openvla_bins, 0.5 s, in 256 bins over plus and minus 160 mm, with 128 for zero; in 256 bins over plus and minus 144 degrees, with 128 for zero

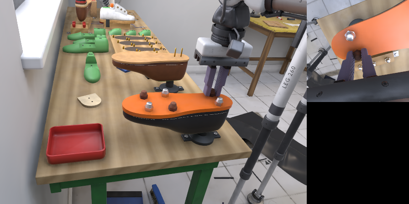R 142 -29 577, -10 85 52, -98 -1 -19, 15. Camera 395, 10 -84 -53

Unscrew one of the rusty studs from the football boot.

127 128 127 129 121 123 65
